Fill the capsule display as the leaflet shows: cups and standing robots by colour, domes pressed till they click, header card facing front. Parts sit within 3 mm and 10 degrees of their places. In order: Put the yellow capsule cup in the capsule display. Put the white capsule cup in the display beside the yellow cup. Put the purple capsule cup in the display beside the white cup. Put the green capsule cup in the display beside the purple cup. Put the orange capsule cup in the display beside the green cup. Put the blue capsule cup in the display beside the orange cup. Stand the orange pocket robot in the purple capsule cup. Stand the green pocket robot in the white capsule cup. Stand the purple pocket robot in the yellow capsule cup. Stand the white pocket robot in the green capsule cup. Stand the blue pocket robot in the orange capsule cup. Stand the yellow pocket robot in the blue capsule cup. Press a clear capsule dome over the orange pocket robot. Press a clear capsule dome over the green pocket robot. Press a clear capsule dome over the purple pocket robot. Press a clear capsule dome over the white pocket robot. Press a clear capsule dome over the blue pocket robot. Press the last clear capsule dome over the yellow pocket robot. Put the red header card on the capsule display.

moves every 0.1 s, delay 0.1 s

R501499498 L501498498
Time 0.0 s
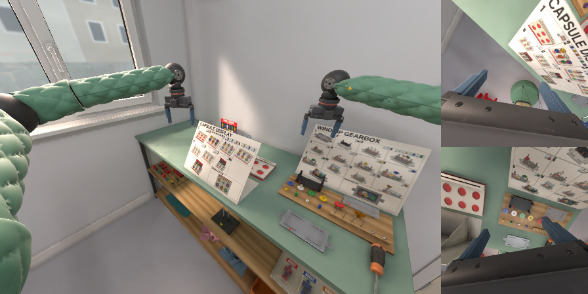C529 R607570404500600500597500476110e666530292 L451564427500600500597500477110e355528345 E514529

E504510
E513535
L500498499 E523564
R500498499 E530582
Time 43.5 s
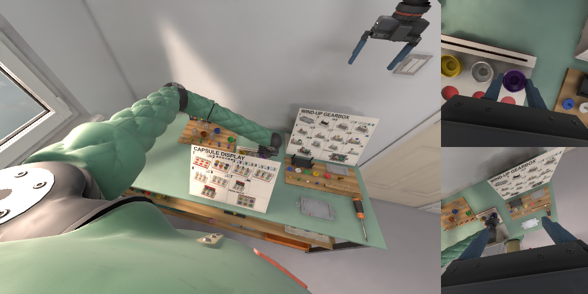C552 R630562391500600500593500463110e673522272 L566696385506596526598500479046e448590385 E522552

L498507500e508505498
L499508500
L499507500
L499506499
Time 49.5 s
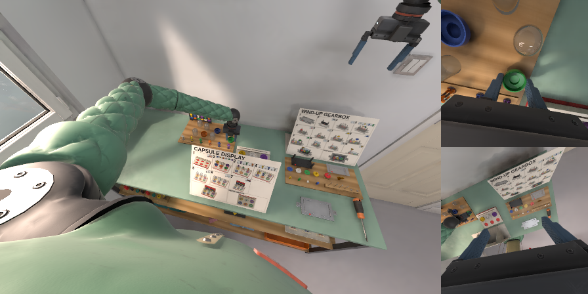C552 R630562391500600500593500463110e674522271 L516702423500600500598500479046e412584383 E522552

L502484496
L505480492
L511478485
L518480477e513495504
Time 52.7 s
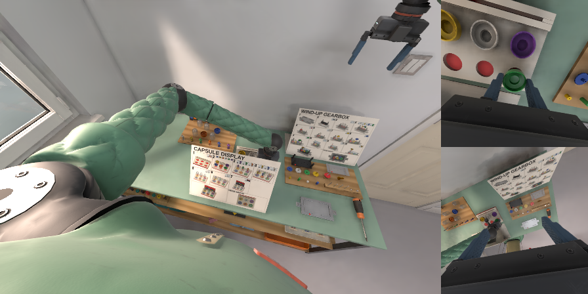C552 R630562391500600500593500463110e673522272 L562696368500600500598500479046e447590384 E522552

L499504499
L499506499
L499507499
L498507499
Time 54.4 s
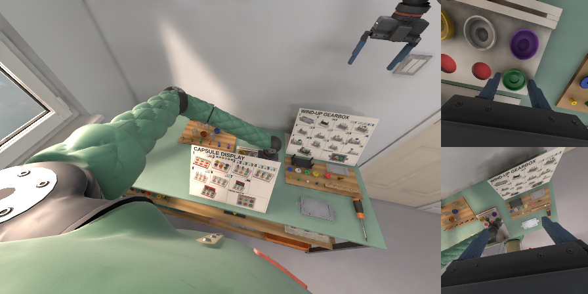C552 R630562391500600500593500463110e673522272 L562700368500600500598500479057e448593383 E522552

L488478508500498499500e491489504
L481478513500497500500e483486505
L473481517500496500500
L466485523500495500500
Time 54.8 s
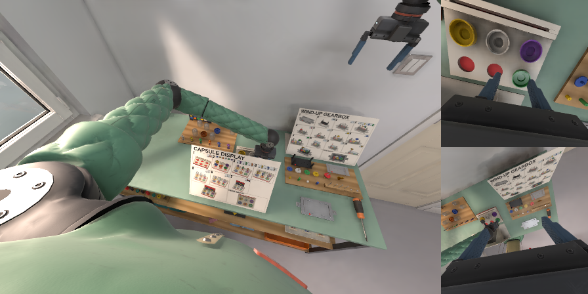C552 R630562391500600500593500463110e673522272 L556691372500600500598500482057e442587385 E522552

L459490528500494500500e464492500
L455494531500493500500e464491499
L455496531500493500500
L454497532500493500500
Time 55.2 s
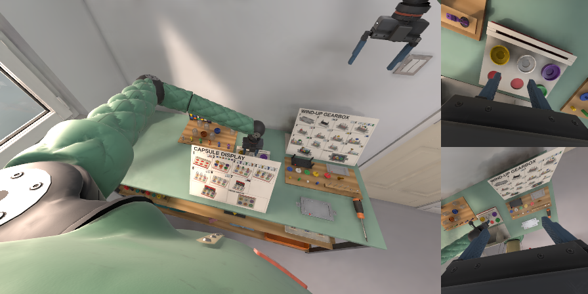C552 R630562391500600500593500463110e673522272 L540688385500600500600500491057e426582386 E522552

L454497532500493500500e465496494
L454497532500493500500e468494494
L454496532500492500500e471493494
L455496532500493500500
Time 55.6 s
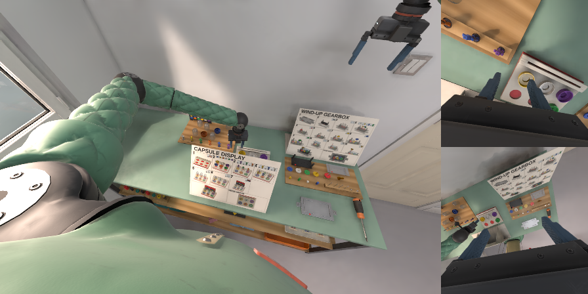C552 R630562391500600500593500463110e674522271 L518687400500600500600500503057e404578382 E522552

L455496532500493500500
L455497531500493500500e476497492
L454497532500493501500e477495492
L455497532500493500500e481496493
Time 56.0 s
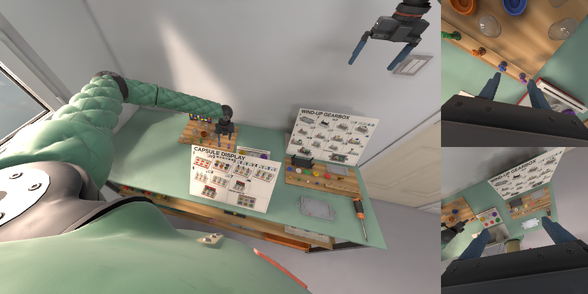C552 R631562391500600500593500463110e674522271 L501686412500600500599500512057e393576379 E522552

L456497531501493500500e483498493
L456497530501493500500e485500493
L458498529500493501500e488499494
L460500527500493500500e491501495
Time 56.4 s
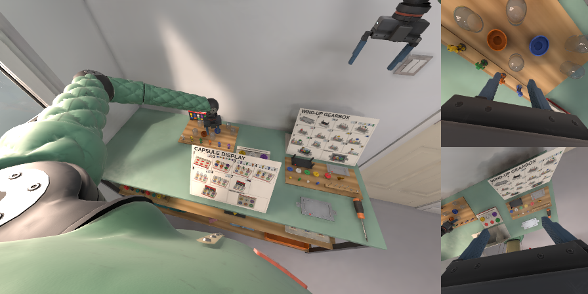C552 R631562391500600500593500463110e674522271 L482686426500600500597500523057e382573374 E522552

L468502523500495500500e496503497
L475503517500496500500e500504499
L484503511
L491503506501499501500
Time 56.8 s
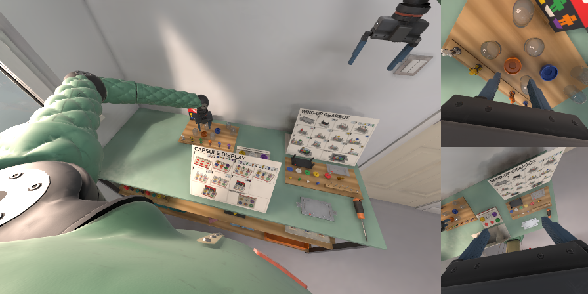C552 R631562391500600500593500463110e674522271 L470687436501600499595499530057e377572371 E522552

L496502502
hold
hold
hold
hold
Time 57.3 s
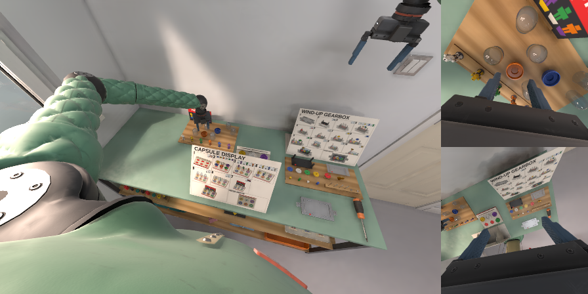C552 R631562391500600500593500463110e674522271 L468689437500600500595500530057e376573371 E522552

hold
hold
L501498499
L502498498
L502498498
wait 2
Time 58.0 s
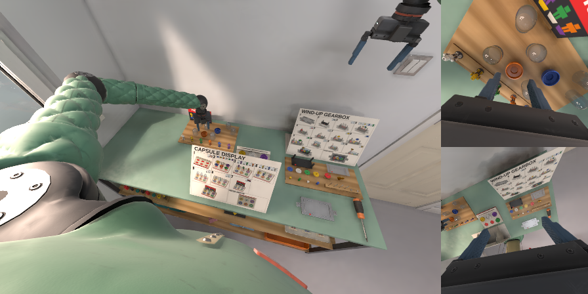C552 R631562391500600500593500463110e674522271 L468689437500600500595500530057e377573371 E522552

L501501499
L500506499
L500513499
L500518499
L501520498
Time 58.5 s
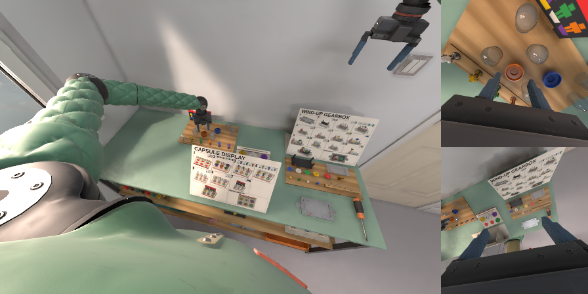C552 R631562391500600500593500463110e674522272 L468692437500600500595500530057e378575371 E522552

L500519499
L500515498
L500509498
L501503499e512505505
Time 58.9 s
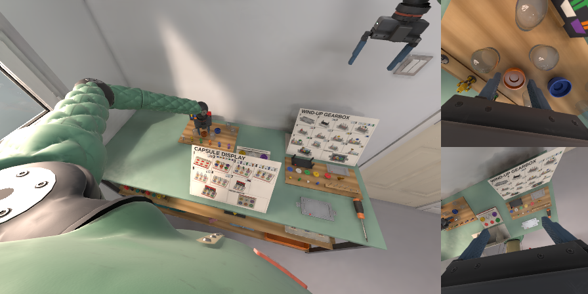C552 R631562391500600500593500463110e674522271 L468701437500600500595500530057e380579371 E522552

Le511503505
hold
L500498498500500500482
hold
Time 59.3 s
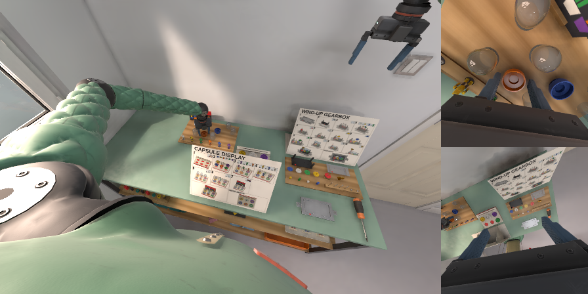C552 R631562391500600500593500463110e674522271 L468702437500600500595500530057e381579372 E522552

hold
hold
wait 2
L500494499500500500490
L500489499
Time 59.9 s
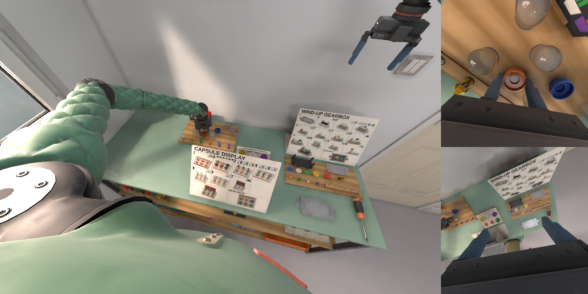C552 R631562391500600500593500463110e674522271 L468701437500600500595500530046e381579372 E522552

L503481497
L506476493500501500500
L512469489500502500500e503489504
L517467484500503500500
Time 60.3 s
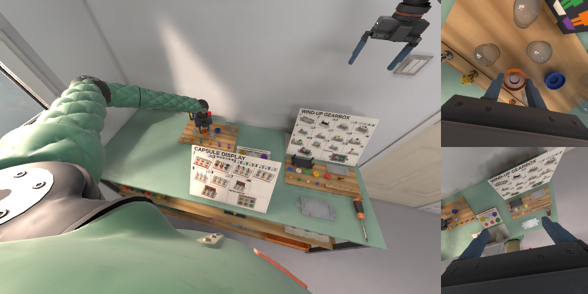C552 R631562391500600500593500463110e674522271 L471692434500600500596500529046e378575371 E522552

L526466479500505500500
L531471473500506500500
L536478470500507500500e518497510
L537486467499507501500e523499512
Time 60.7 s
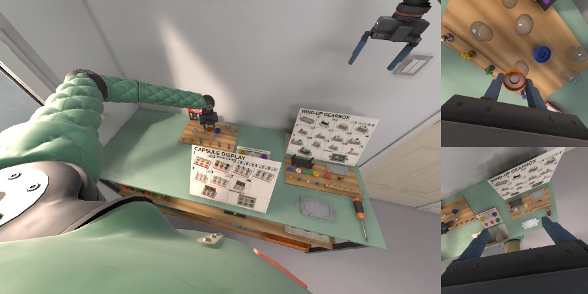C552 R631562391500600500593500463110e674522272 L483681424500600501598499521046e380571373 E522552

L539493467499507501500e527504513
L539499466500507500500e530508513
L540505466500508500500e531511512
L541509465500508499500e535514512
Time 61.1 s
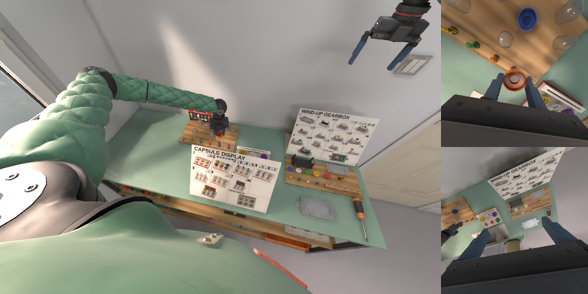C552 R631562391500600500593500463110e674522272 L498680412500600500599500511046e386571376 E522552

L540512464500508500500e539516512
L539512465500508500500e539515511
L540512465500508500500e541516510
L540512466500507499500e541518508
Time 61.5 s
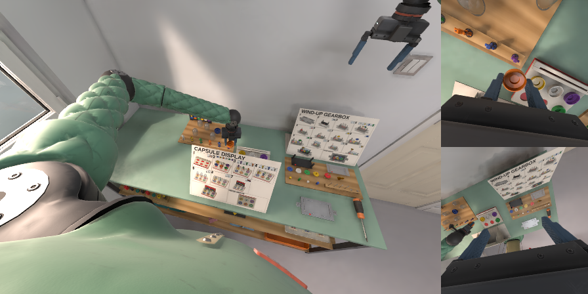C552 R631562391500600500593500463110e674522272 L517686396500600500600500498046e403577382 E522552

L540513466500507499500e542518507
L539512466500508500500
L537511467500508500500
L535511468500507500500e542518502
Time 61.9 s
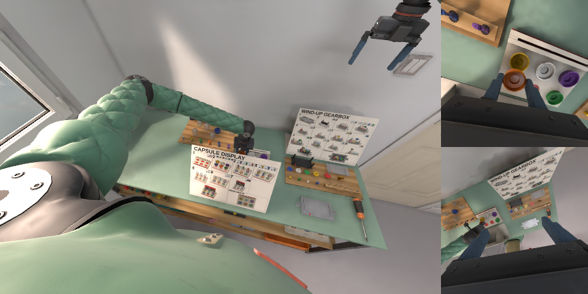C552 R630562391500600500593500463110e673522272 L533691383500600500599500488046e415582384 E522552

L528509474500505500500e536513501
L522506480500504499500e529511500
L514504487500503499500
L508502491500502500500
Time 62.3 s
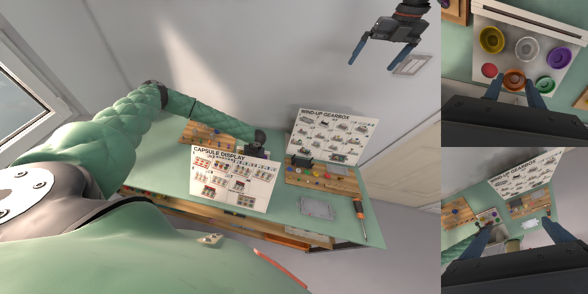C552 R630562391500600500593500463110e673522272 L544695373500600500598500480046e428587385 E522552

L503500496500501500500
hold
hold
hold
hold
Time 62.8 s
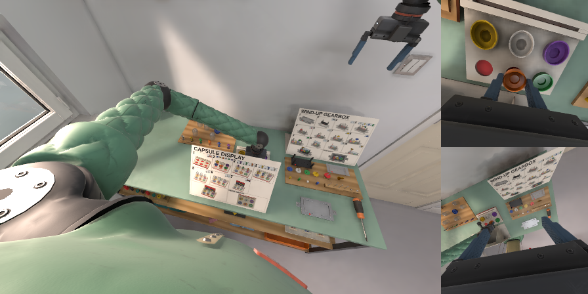C552 R630562391500600500593500463110e673522272 L546696372500600500598500479046e431588385 E522552

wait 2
L497499499
hold
L498499500
hold
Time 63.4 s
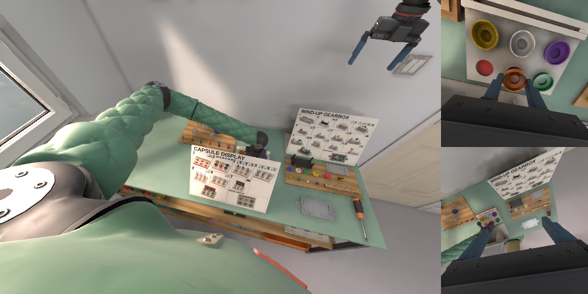C552 R630562391500600500593500463110e673522272 L546696372500600500598500479046e431588385 E522552

hold
L499500499
L498502498
L498505498
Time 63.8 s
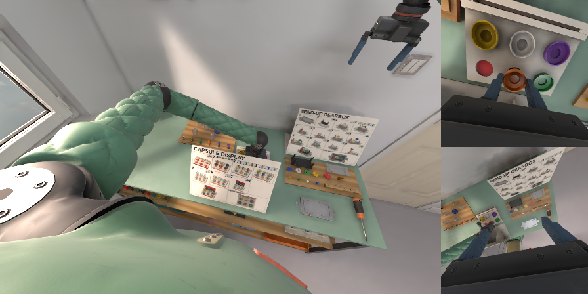C552 R630562391500600500593500463110e673522272 L546697372500600500598500479046e431589385 E522552

L499507499
L499507500
L499507500
L499505499
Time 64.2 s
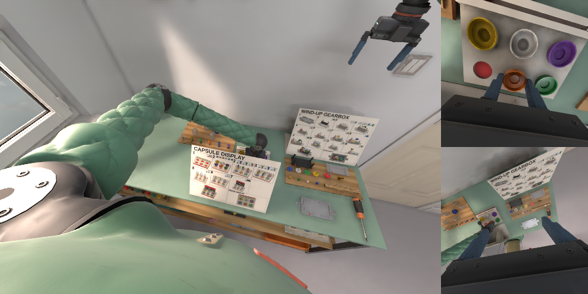C552 R630562391500600500593500463110e673522272 L545700372500600500598500479046e431591384 E522552

L499503499
L499501499
hold
hold
L499500499500500500511
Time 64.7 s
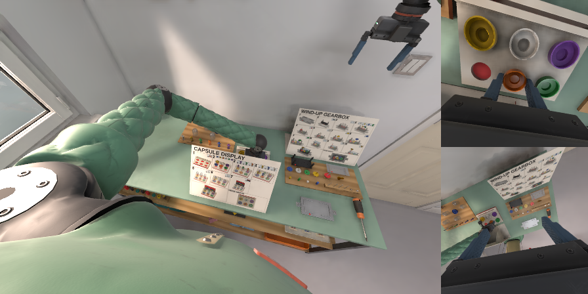C552 R630562391500600500593500463110e673522272 L545701372500600500598500479046e432592384 E522552

hold
hold
hold
L499496499
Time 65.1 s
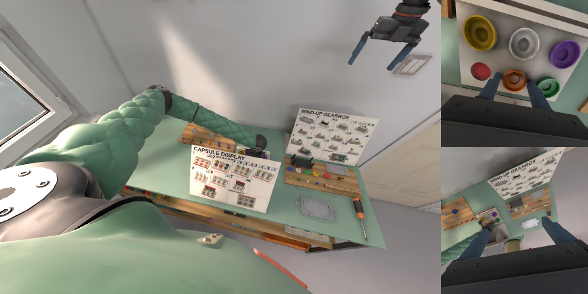C552 R630562391500600500593500463110e673522272 L545702372500600500598500479057e432592384 E522552

L499491499
L497485502e502492503
L495480505
L490477512
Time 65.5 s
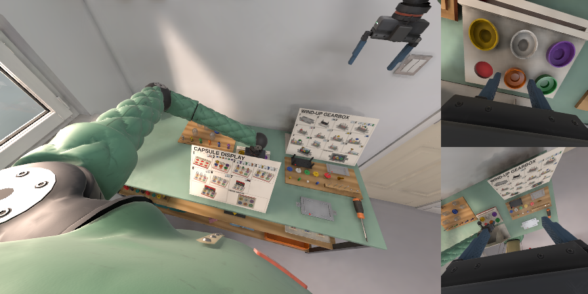C552 R630562391500600500593500463110e673522272 L545697372500600500598500479057e431590384 E522552

L484478519
L477482528
L472488536e479488500
L467494542e478489499
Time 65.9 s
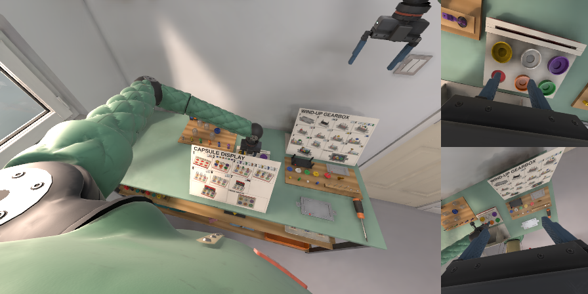C552 R630562391500600500593500463110e673522272 L538690382500600500598500479057e423584385 E522552

L466497545e479492498
L465498546e480495497
L465498546e482496497
L465499545e485497497
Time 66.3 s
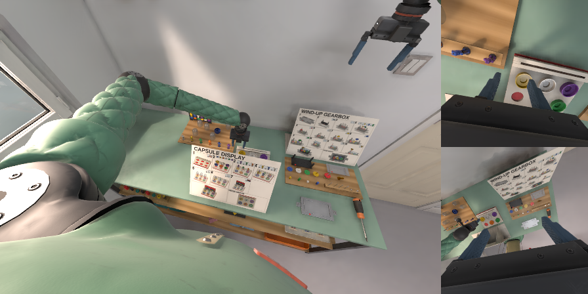C552 R630562391500600500593500463110e674522271 L522689404500600500598500479057e409578384 E522552

L466499545e488499497
L466498546e490499497
L466498545e493500498
L467498544e497501499
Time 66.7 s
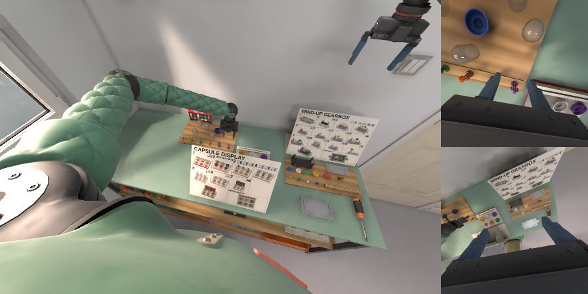C552 R630562391500600500593500463110e674522271 L509689421500600500598500479057e403576382 E522552

L467498543
L471497539
L476498531
L482498523
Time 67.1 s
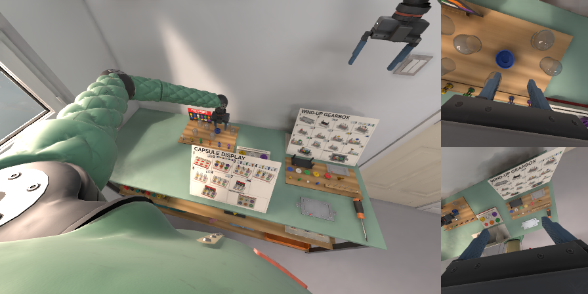C552 R630562391500600500593500463110e674522271 L495689440500600500598500479057e398575380 E522552

L489498514
L494498508
hold
L499499499
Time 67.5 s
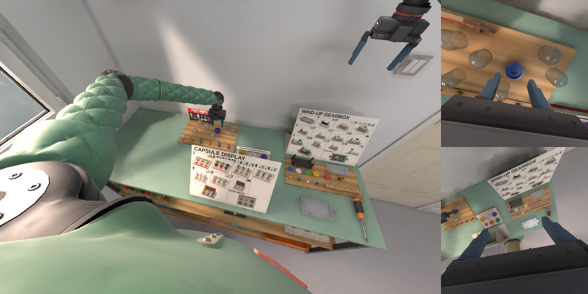C552 R630562391500600500593500463110e674522271 L492689445500600500598500479057e398576380 E522552

hold
hold
L500498499
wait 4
L501498498
Le512502504
hold
